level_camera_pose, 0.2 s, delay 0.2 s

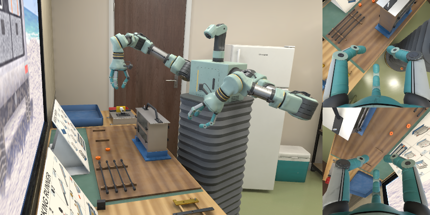R -230 258 1538, 0 100 0, -91 0 -41, 41, tips 0 -28 147, 25 14 146, -25 14 146. L 171 331 1189, -56 75 34, 13 -33 94, 56, tips 0 36 146, 31 -18 146, -31 -18 147. Base. Camera 611, 1 23 97, 100 -4 0
R443564635500600500409500459041t500500500i500500500m500500500 L543583547444575534513467594056t500500500i500500500m500500500 B500500500

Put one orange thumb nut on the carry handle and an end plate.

L543583547444575534513467594057 B499500588
